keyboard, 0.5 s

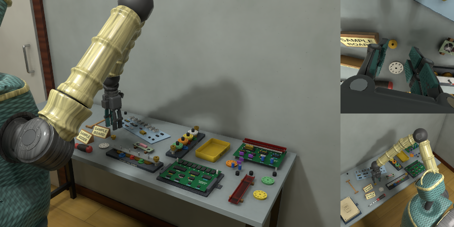R -274 627 1408, 0 100 0, 71 0 -70, 44. Base. Camera 715, 0 38 93, 100 0 0

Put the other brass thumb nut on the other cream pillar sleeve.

> a6 f8 w6 q9
